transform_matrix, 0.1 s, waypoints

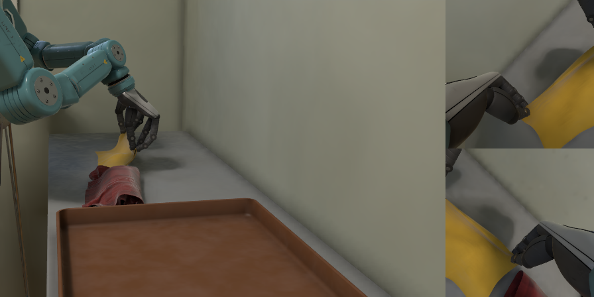R 421 25 68, -16 0 -99, 99 -1 -16, 0, tips 14 37 125, 19 51 126, 4 49 125. L 423 239 67, -16 0 -99, -99 1 16, 0, tips 15 -33 124, 20 -47 124, 4 -44 124. Base. Camera 257 -1334 353, 26 94 -21, 96 -26 3
right matrix: 0.009 0.987 -0.161 0.421 1.000 -0.010 -0.003 0.025 -0.005 -0.161 -0.987 0.068; gripper: 0.000; thumb: 0.014 0.037 0.125; index: 0.019 0.051 0.126; middle: 0.004 0.049 0.125
left matrix: -0.009 -0.987 -0.160 0.423 -1.000 0.009 0.003 0.239 -0.002 0.160 -0.987 0.067; gripper: 0.000; thumb: 0.015 -0.033 0.124; index: 0.020 -0.047 0.124; middle: 0.004 -0.044 0.124
base: 0.000 0.000 0.000

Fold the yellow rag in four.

right matrix: 0.009 0.986 -0.167 0.451 1.000 -0.010 -0.001 0.023 -0.002 -0.167 -0.986 0.046; thumb: 0.018 0.061 0.116; index: 0.019 0.036 0.120; middle: 0.004 0.044 0.123
left matrix: -0.010 -0.977 -0.212 0.452 -1.000 0.009 0.005 0.239 -0.003 0.212 -0.977 0.046; thumb: 0.017 -0.050 0.118; index: 0.020 -0.035 0.119; middle: 0.005 -0.040 0.122
base: 0.000 -0.001 0.000
